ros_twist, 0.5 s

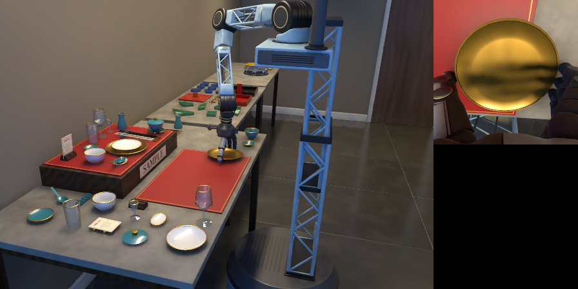R 364 -76 24, 1 2 -100, 0 -100 -2, 152, tips 0 -107 166, 30 107 167, 0 108 166, -30 106 167. Base. Camera -96 1778 826, 25 -90 -37, -96 -27 2

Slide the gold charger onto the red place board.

twist: {linear: {x: -0.008, y: 0.180, z: 0.002}, angular: {x: -0.02, y: 0.00, z: 0.00}}
gripper: {position: 0.152}
thumb: {thumb_x: 0.000, thumb_y: 0.005, thumb_z: 0.003}
index: {index_x: 0.000, index_y: -0.004, index_z: 0.002}
middle: {middle_x: 0.000, middle_y: -0.002, middle_z: 0.002}
ring: {ring_x: 0.000, ring_y: -0.003, ring_z: 0.003}
cmd_vel: {linear: {x: 0.000, y: 0.000}, angular: {z: 0.000}}
